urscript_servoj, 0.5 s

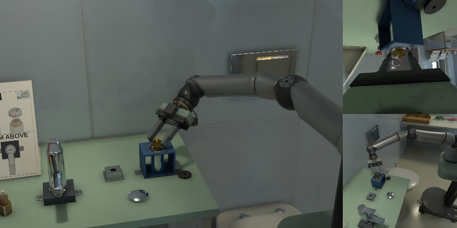R joints -2 83 57 44 1 80 -102, 599 391 110, -51 69 -52, -81 -59 1, 45. Torso joints 530. Camera -838 687 898, 88 -21 -43, -23 -97 0
servoj([-0.0321, 1.4402, 0.9893, 0.7607, 0.0094, 1.3901, -1.7839])
rq_move(152)
set_torso([0.530])

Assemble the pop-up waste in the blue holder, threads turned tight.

servoj([-0.2084, 1.2191, 0.7806, 0.8389, -0.3480, 1.3340, -1.7378])
